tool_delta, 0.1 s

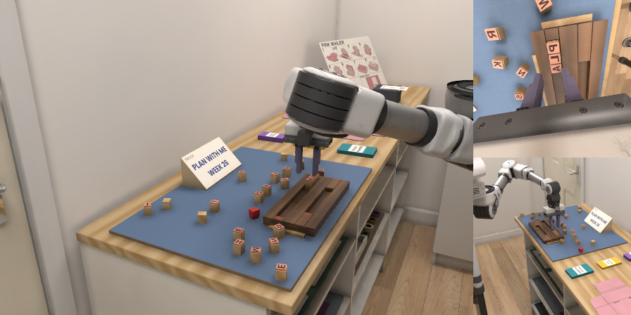R 170 424 1003, 0 100 0, 91 0 -42, 31. Base. Camera 498, -1 36 93, 100 2 0

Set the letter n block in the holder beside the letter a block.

R501473501500500466500
